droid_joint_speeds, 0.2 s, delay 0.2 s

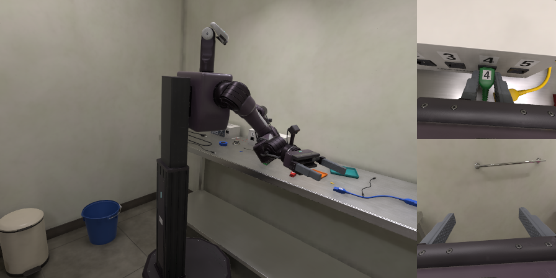R joints 51 -4 124 133 -40 -36 154, 83 -688 256, 2 -100 -7, -100 -2 2, 110. L joints 87 19 -111 76 -54 -37 -21, 669 120 64, 63 18 -75, 27 -96 0, 25. Torso joints 774. Base. Camera -546 -1058 506, 50 83 -26, 86 -50 6

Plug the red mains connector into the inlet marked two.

[0.01, -0.01, -0.01, 0.00, 0.01, 0.00, -0.02, 0.00, 0.00, 0.00, 0.00, -0.02, 0.01, 0.01, -0.02, 0.66, 0.000, -0.002, 0.000, 0.00]
